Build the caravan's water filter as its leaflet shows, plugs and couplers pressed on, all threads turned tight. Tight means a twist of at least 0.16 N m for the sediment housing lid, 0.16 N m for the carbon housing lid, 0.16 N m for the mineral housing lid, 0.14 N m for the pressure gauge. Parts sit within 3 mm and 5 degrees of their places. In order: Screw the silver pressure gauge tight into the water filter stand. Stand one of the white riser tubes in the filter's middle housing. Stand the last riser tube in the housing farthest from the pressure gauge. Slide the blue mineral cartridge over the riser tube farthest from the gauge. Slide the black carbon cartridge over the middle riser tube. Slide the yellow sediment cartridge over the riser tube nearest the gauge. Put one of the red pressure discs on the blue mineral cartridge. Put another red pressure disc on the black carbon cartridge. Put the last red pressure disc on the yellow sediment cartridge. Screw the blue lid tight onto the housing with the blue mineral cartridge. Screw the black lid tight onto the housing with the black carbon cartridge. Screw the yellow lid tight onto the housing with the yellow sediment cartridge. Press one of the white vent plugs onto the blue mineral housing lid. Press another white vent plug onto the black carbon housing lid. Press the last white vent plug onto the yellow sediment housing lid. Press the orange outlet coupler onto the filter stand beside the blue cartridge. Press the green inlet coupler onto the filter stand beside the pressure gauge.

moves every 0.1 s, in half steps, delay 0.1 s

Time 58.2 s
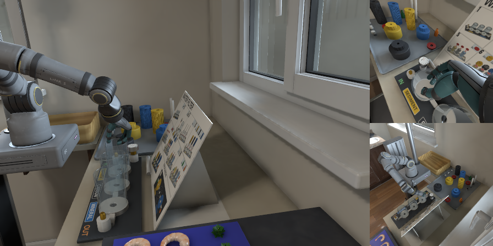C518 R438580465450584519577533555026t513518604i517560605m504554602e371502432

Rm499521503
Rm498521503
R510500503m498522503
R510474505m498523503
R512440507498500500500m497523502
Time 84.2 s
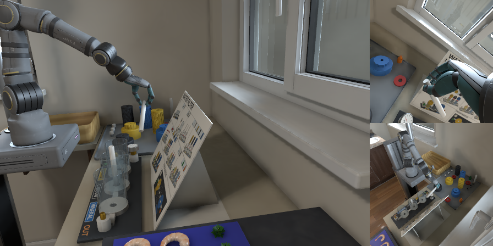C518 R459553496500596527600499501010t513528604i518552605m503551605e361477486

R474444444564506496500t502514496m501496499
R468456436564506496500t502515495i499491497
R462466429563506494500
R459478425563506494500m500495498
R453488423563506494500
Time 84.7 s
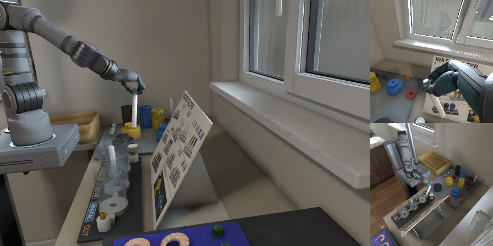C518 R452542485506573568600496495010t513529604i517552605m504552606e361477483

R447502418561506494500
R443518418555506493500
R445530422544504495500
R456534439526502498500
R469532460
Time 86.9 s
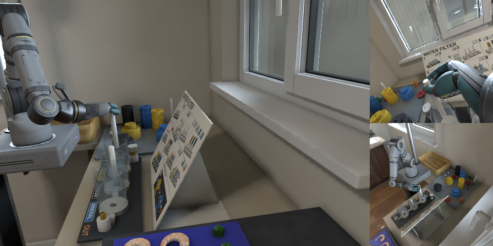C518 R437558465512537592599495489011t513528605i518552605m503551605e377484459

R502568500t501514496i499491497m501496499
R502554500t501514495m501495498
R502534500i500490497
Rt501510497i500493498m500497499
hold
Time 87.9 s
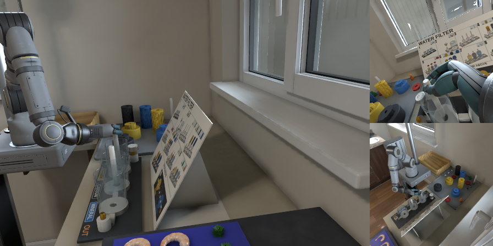C518 R437572465511537592599496489010t513529605i518552605m504552606e383490451

R502522500
R500522500
hold
hold
hold
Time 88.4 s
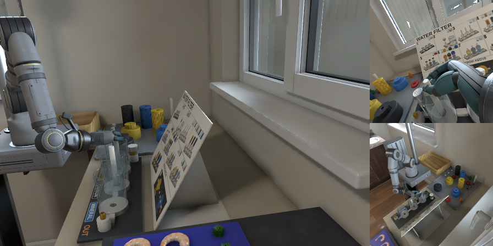C518 R437578465511537592599497489010t513529605i518552605m504552606e385493448

Rt501508498i499495498
Rt500503499i500498499m500499499
Rt500499500i500501500m500501500
Rt500499500i500501500m500502500
Rt500498500i500502500m500502500
R502500500t500498500i500502500m500503500
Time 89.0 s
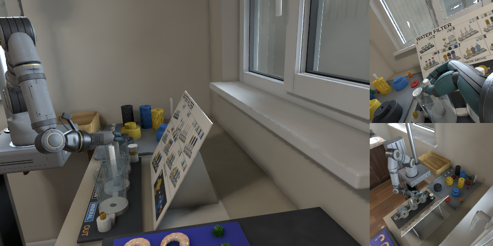C518 R437578465511537592599497489014t513527605i518554605m504554605e385493448

Rt500494500i500505500m500505500
Rt500491500i500508500m500508500
Ri500506500m500506500
Ri500503500
hold
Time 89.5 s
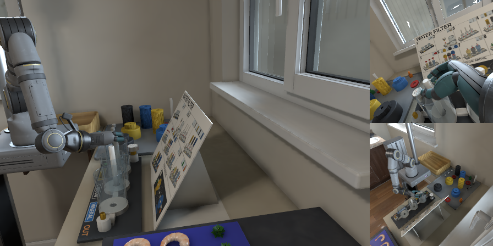C518 R438578465511537592599497489031t512518605i518562605m504562605e385493448

hold
R502496500
R506474504498500500500
R513450513496498500500
R531436546490494499500
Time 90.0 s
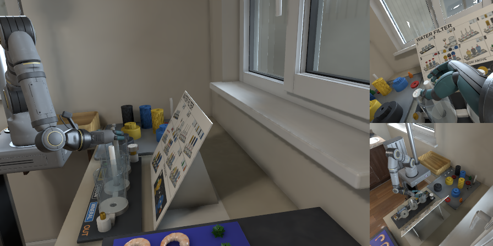C518 R438574465511538592599497489032t512517605i518562605m504562605e384490451

R551438581486488499500
R561450610480484499500
R562462624478484499500
R560472632478484497500
R558480634478484495500
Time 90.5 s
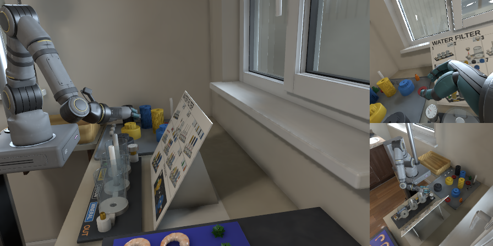C518 R450564488502551586600496501032t512517605i518562605m504562605e380482467

R555486636476482494500
R553490636474482492500
R551492638474480492500
R549494637475480490500
R547496639475480490500
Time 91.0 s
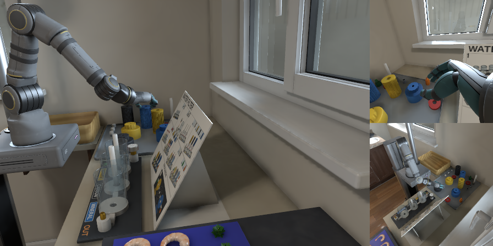C518 R461562518493566575598492517032t512517605i518562605m504562605e383482475

R547498639475482488500
R545502641475482488500
R543504641475480488500
R541504641475480486500
R541506639477480486500
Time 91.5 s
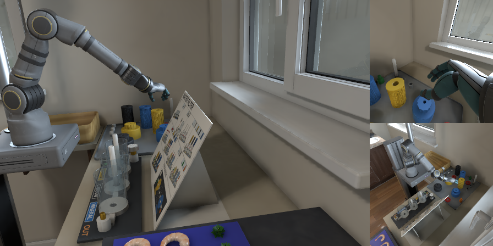C518 R470563548488580559594489534032t512517605i518562605m504562605e393486482

R539508639479482485500
R537512641479482485500
R533514642479482483500
R529516642479482483500
R525518642481484483500
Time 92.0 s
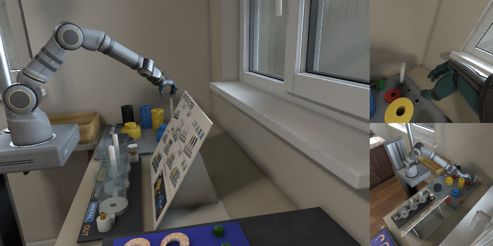C518 R477565579490589544586486549032t512517605i518562605m504562605e402497503

R519520640481484483500
R510522631485486485500
R503524614487488487500
R496522588491490489500
R492518562493494492500
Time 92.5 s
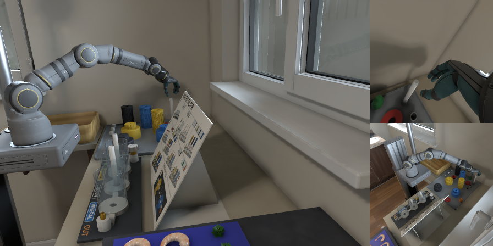C518 R479570607495594533579483559032t512517605i518562605m504562605e403517524

R494510534
hold
hold
hold
R500500498
hold
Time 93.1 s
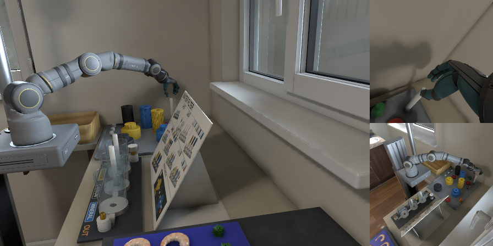C518 R479571611497595531578483561032t512517605i518562605m504562605e403522527

hold
R500498496
R498498496
R498498496
hold
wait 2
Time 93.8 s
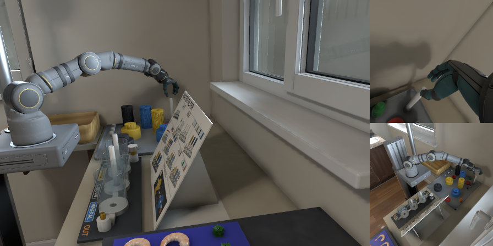C518 R478571611497595531578483561032t512517605i518562605m504562605e403521527

R502516496
R502532496
R502542496
R500538498
R500524498
hold
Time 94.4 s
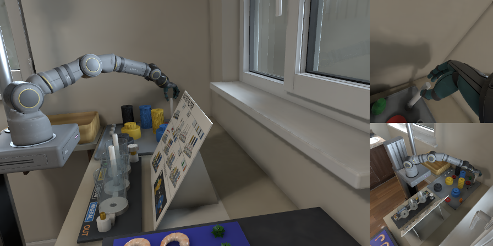C518 R479578611497595531578483561032t512517605i518562605m504562605e404524527

hold
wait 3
R500496498
hold
hold
hold
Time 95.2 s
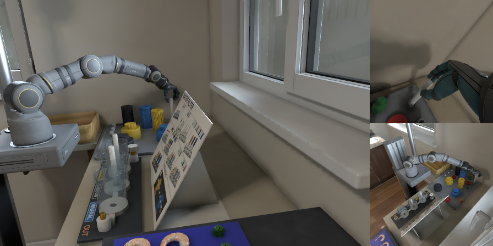C518 R479579611497595531578483561032t512517605i518562605m504562605e404524527

Rt501508500i500494500m500494500
Rt501511500i500489500m500488500
hold
hold
hold
Rt500503499
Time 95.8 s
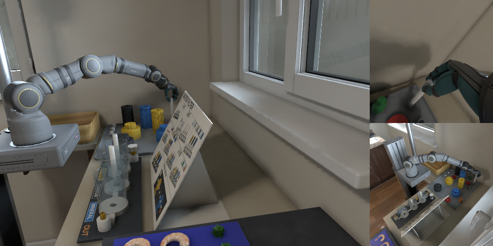C518 R479579611497595531578483561012t513527605i518552606m504551606e404524527

Rt500505498i500498499m499498499
Rt500506498
Rt500507498i499497499m499497498
Rt500507498
Ri499496499m501497499
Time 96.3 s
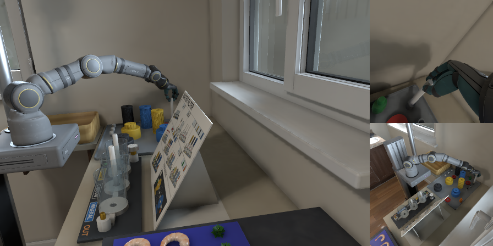C518 R479579611497595531578483561010t513528604i517552605m502550605e404524527

hold
hold
R500470498
R502442494
R510420473
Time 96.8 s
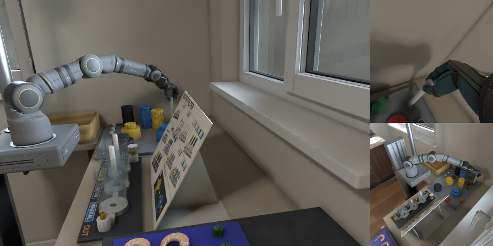C518 R479575611497595531578483561010t513528604i517551605m503550605e403522527

R518418445
R520428415
R513440397500498500500
R503452384
R498460380e479418428
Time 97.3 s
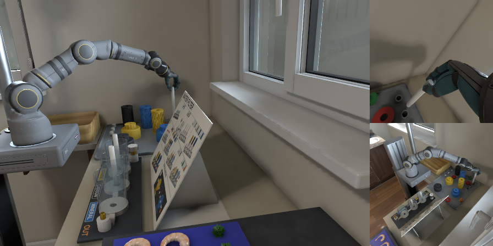C518 R482560593497595531577482561010t513528604i517551605m503550605e402505516

R494464377
R494468377
R492470377
R492472377
R490472377
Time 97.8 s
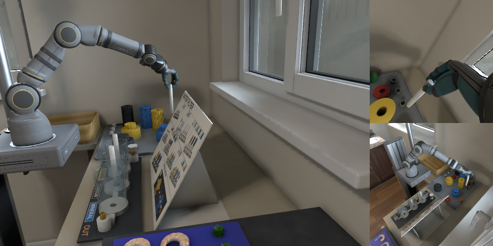C518 R481554569497595531577482561009t513528604i517551605m503550605e398493503

R490474377
R490476377
R490478377
R488478377
R486480377
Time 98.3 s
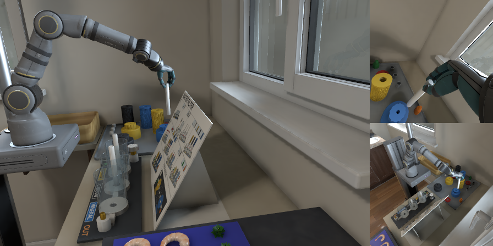C518 R478548540497595531577482561009t513528604i517551605m503550605e389484488

R486480377
R486482377
R486482375
R484484377
R484484377
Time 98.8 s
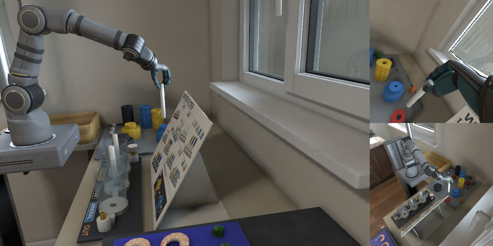C518 R474544513497595531577482561009t513528604i517551605m503550605e383481481

R482486377
R482486377
R482486377
R482488379
R480490376
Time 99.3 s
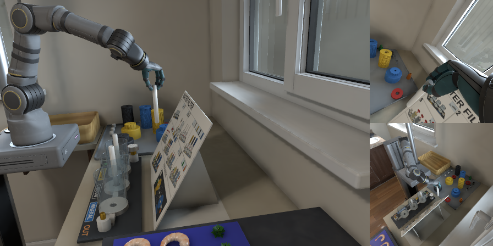C518 R470541486497595531577482561009t513528604i517551605m503550605e382481476

R478492378
R478492378
R476492378
R476494378
R474496378
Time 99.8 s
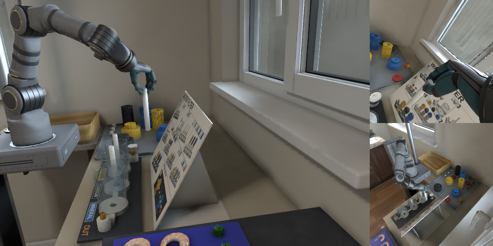C518 R465539459497595531577482561009t513528604i517551605m503550605e385484469

R472498378
R470500380
R468504380
R464508381
R459512385
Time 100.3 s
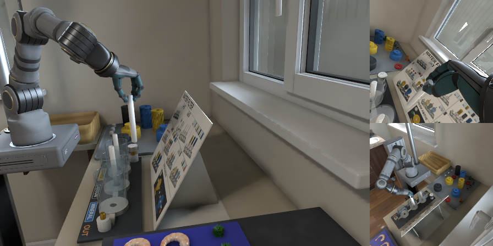C518 R458539432497595531577482561009t513528604i517551605m503550605e391491457

R453520391
R450526403
R453530427e502530462
R461528453
R475520478
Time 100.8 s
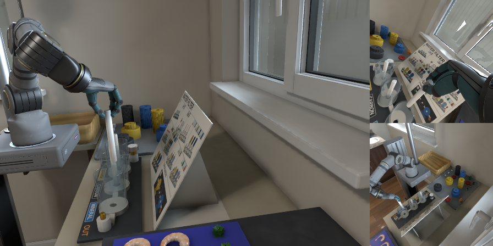C518 R448545412497595531577482561009t513528604i517551605m503550605e392498447

hold
hold
hold
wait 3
R502500504
hold
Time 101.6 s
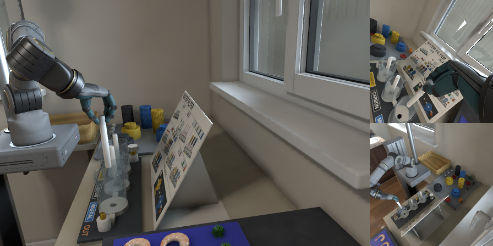C518 R446546411497595531577483561009t513528604i517551605m503550605e392498446

hold
hold
hold
R500524500498500498500
R498552500
R498576500
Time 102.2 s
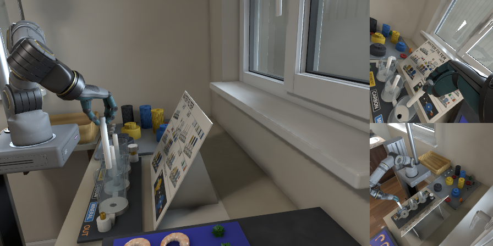C518 R446550412498595530577482561009t513528604i517551605m503550605e392498446

R498586500496500500500
R498590500
R498588502496500498500
R500578502
R500562500
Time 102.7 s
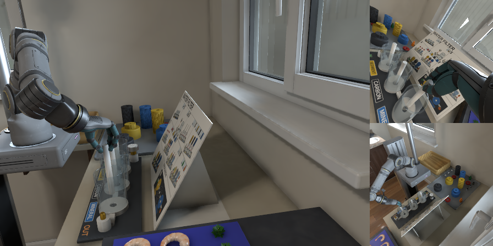C518 R446569412499596529577483562009t513528604i517551605m503550605e394502444

R500544500
R500528500
R502522500
R502520500
R500514500
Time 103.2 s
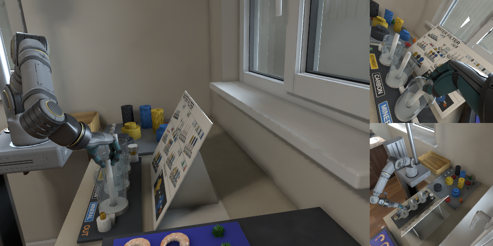C518 R446577412499596529577483562009t513528604i517551605m503550605e395505443

hold
R500502500
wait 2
Rt499500500i501500500m500500501
Rt500499500i500499500m500499500
Ri500501500m500501500
Rt500499500i499502500m500502499
Rt500498500i500503500m500503500
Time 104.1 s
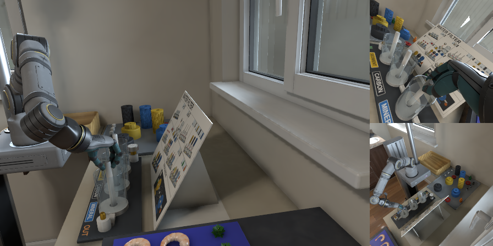C518 R446577412499596529577483562012t514527604i517552605m503551606e395505442

Rt500497500i500503500m500503500
Rt500492500i500508500m500509500
Rt500487500i500512500m500514500
Rt499483500i500516500m500517500
Rt499481500i500517500m500517500
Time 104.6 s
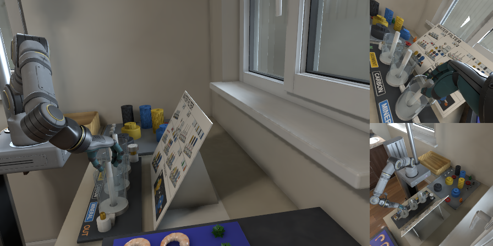C518 R446578412499596529577483562034t513517605i517564606m503563605e395505442

Rt500481500i501518500m500517500
Rt500486500m500513500
hold
hold
hold
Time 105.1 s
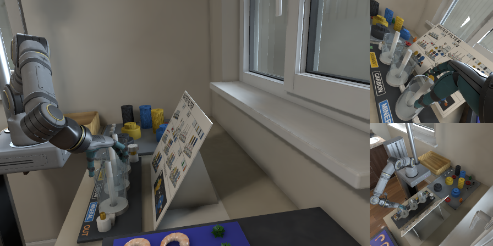C518 R446578412499596529577483562077t512494605i518584606m503584606e395505442

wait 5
R500484502
R500456502
R501422514498500500500
R502394536
R502388566496502502500
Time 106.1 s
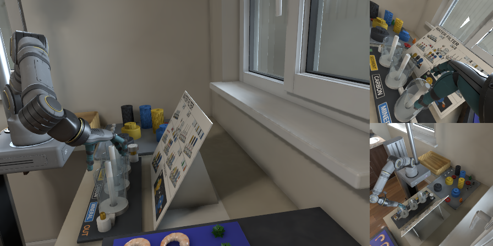C518 R446569413499596528577483562077t512494605i518584606m503584606e393499446

R500396594496500502500
R499414614494500500500
R500430628496500500500
R499444636496500500500
R499456640496500500500
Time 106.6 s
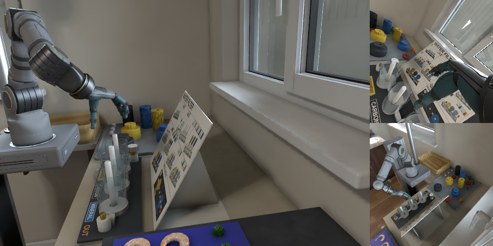C518 R446549435499597524577485562077t512494605i518584606m503584606e381483465

R499466642494500500500
R501472644
R501478646496500502500
R501482646496500502500
R501488646494500500500
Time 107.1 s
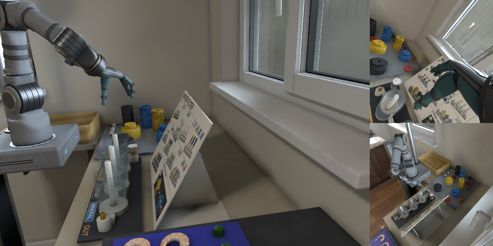C518 R446542466499598520578488562077t512494605i518584606m503584606e363477480

R499492646494500500500
R499496646494500500500
R499498644494500500500
R501502644494500500500
R501504646494500500500
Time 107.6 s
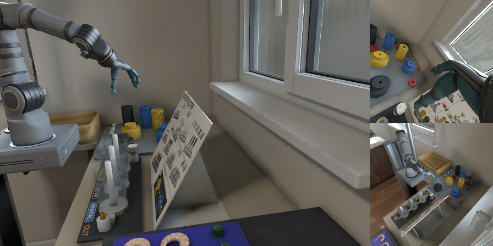C518 R445541499499599515578491562077t512494605i518584606m503584606e352477485

R501508646496500500500
R501510646496500500500
R501516644496500500500
R501518644494502500500
R501520644494502498500
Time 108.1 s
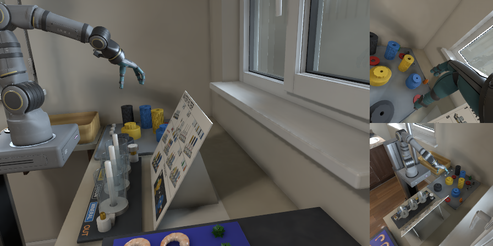C518 R445543528499599510578494563077t512494605i518584606m503584606e354477486

R501524644
R501528644496500500500
R503532642496500500500
R503536642496500500500
R503542640496500498500
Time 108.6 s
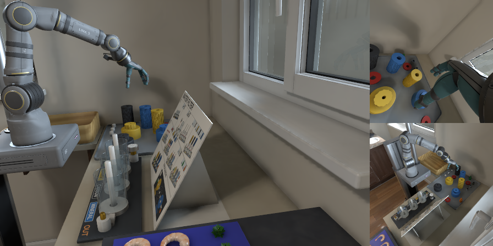C518 R444549563499600505578498562077t512494605i518584606m503584606e376480489

R503552636496502498500
R504562631494502498500
R505572617
R504580596496502500500
R504578568496502500500
